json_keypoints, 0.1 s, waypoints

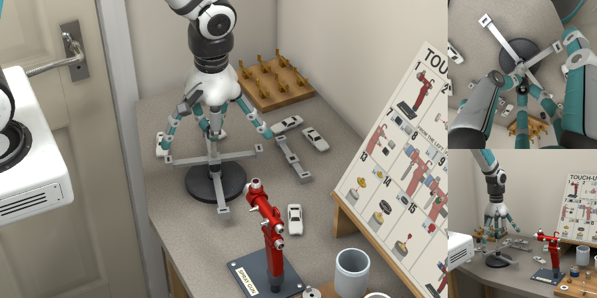R 454 12 139, -3 3 -100, 28 96 2, 17, tips 0 -15 146, 89 -29 145, 10 14 147, -10 14 146, -99 -32 141. Base. Camera 68 -989 1030, 28 70 -66, 91 -41 -4
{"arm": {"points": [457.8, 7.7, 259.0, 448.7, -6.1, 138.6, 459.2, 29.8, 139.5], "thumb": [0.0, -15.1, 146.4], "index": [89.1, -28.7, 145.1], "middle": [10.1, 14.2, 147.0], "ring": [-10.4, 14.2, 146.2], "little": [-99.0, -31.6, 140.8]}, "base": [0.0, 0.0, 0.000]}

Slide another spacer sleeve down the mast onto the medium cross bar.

{"arm": {"points": [455.3, 12.7, 220.0, 451.4, 1.5, 100.0, 457.8, 23.2, 99.9], "thumb": [0.0, -6.3, 141.7], "index": [89.2, -28.6, 145.0], "middle": [5.2, 6.3, 142.8], "ring": [-6.5, 8.3, 143.0], "little": [-100.0, -31.9, 140.3]}, "base": [0.5, 0.2, 0.000]}
